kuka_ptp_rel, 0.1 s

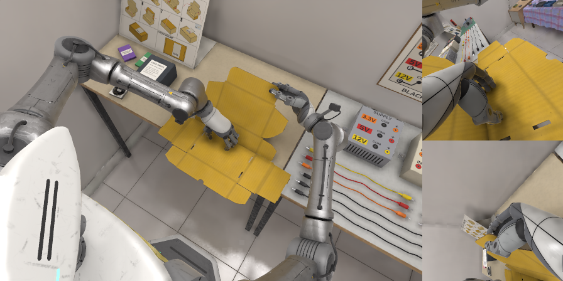R joints 34 23 -15 87 92 -51 65, 720 -46 1013, -15 97 17, 86 22 -46, 14, tips 16 35 134, 25 66 136, 6 65 135, -11 66 132. L joints 63 48 -87 108 80 -33 -18, 554 58 818, 1 -1 -100, -5 100 -1, 57, tips 13 -13 134, 25 -87 135, 6 -86 135, -11 -88 131. Torso joints 756. Base. Camera 122 -209 1751, 40 28 -88, 55 -84 -2

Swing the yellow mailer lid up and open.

R: GRIP(14.3)
L: GRIP(55.3)
